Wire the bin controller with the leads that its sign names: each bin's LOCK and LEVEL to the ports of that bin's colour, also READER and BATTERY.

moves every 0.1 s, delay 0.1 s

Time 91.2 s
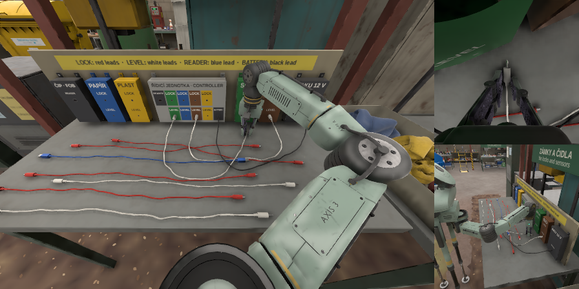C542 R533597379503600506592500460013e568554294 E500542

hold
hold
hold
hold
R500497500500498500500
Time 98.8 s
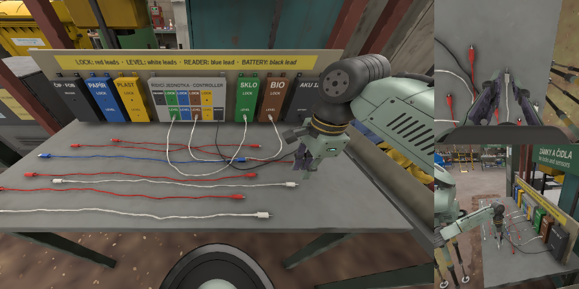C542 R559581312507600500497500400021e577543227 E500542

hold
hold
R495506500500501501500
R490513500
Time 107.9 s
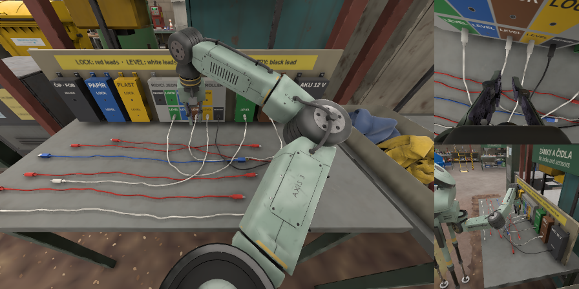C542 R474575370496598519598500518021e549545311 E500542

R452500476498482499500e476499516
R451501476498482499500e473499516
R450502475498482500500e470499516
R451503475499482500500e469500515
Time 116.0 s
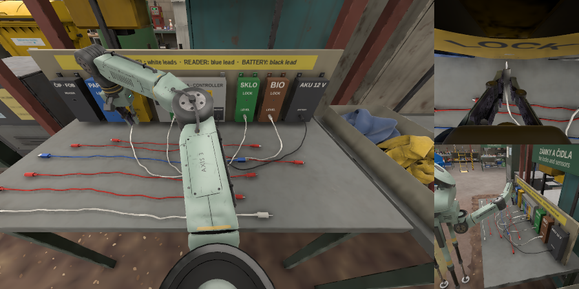C542 R408585385500598521600500500011e484545328 E500542

R501499502
R501500503
R500500504
R500500505500501500500
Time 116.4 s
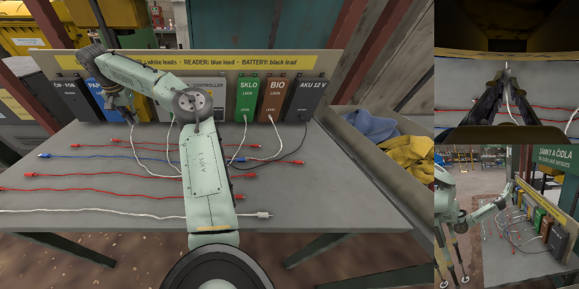C542 R408585386500598521600500500011e483545328 E500542

R500497505
R501494503
R501495503
R501497504
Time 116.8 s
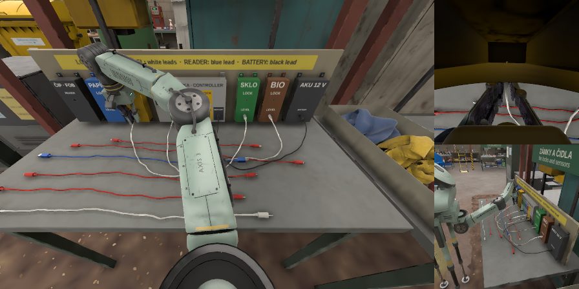C542 R408584388500598519600500500012e482545328 E500542

R501499508
R502499511
R502499512
R502500511
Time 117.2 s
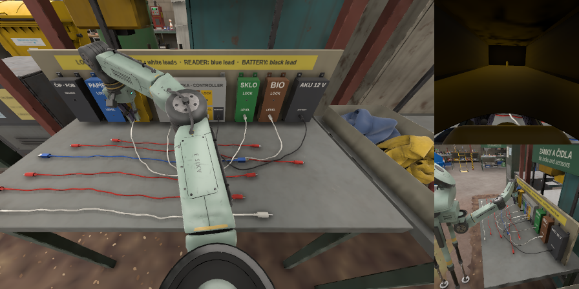C542 R408584390500598519600500500011e480546328 E500542

R501500510
hold
R502500510
hold
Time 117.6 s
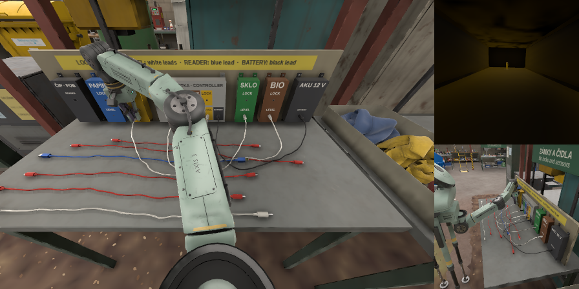C542 R408584391500598519600500500012e479547328 E500542

hold
R501500504
R501500500501500500510
R501500499501500500509
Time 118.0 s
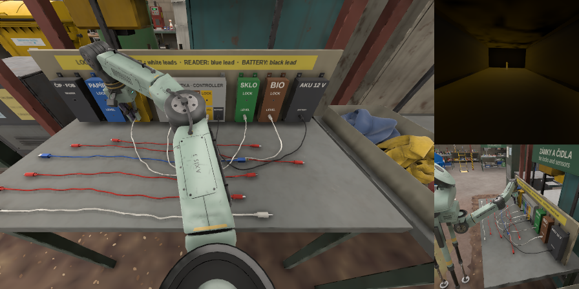C542 R408584390500598520600500500012e479546328 E500542

hold
hold
hold
R500498499
R500494496
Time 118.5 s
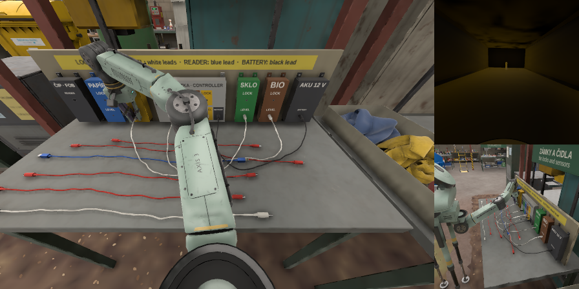C542 R408584390500598520600500500021e480546328 E500542

R500489489
R500486481e509486496
R500485472
R499486468
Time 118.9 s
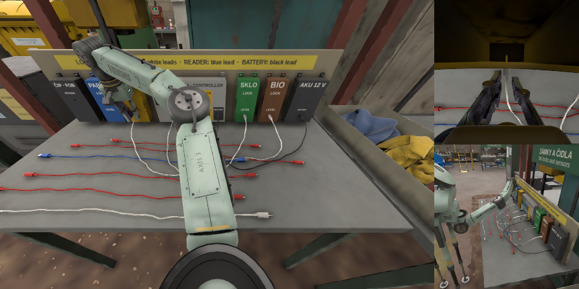C542 R408580386500598521600500500021e482543327 E500542

R500490475
R500494483
R500497492
hold
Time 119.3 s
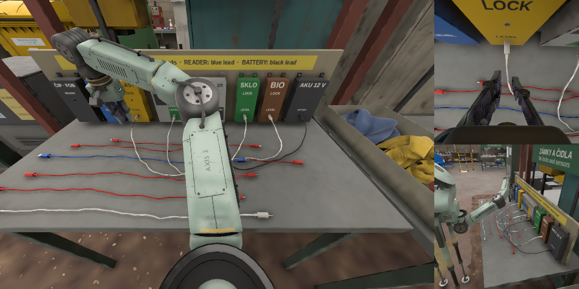C542 R408575375500598521600500500021e487539326 E500542

R500500500
hold
hold
B500502500
B500506500
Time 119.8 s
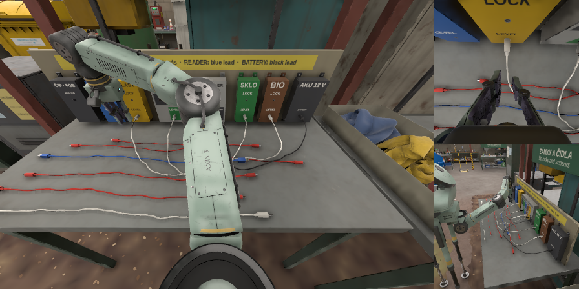C542 R408575374500598520600500500021e487539326 E500542

B499510500
B499514500
B499518500
B499521500
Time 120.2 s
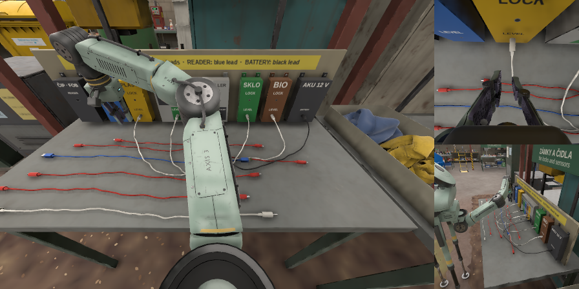C542 R408575374500598520600500500021e487539326 E500542

B498525500
B498528499
B498531499
B498534500
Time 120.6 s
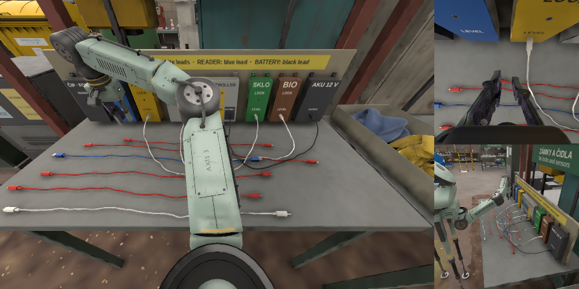C542 R408575374500598520600500500021e487539326 E500542

B498536500
B498538500
B498540499
B498542499
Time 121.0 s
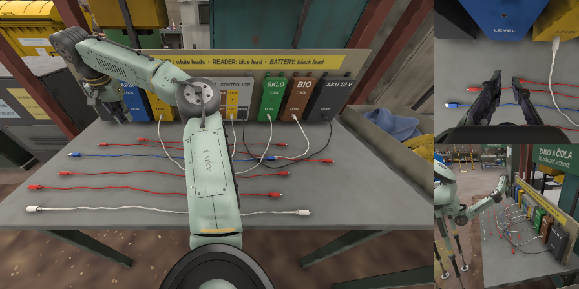C542 R408575374500598520600500500021e487539326 E500542

B498543499
B497543500
B497544500
B497543500
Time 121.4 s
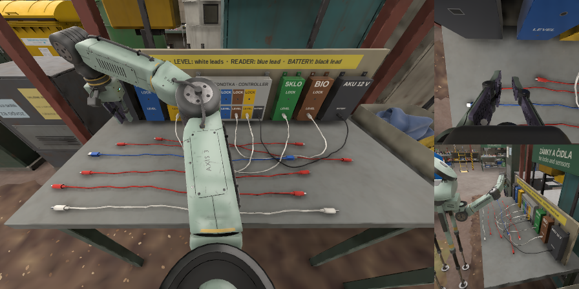C542 R408575374500598520600500500021e487539326 E500542

B498544499
B498543499
B498542500
B497540500
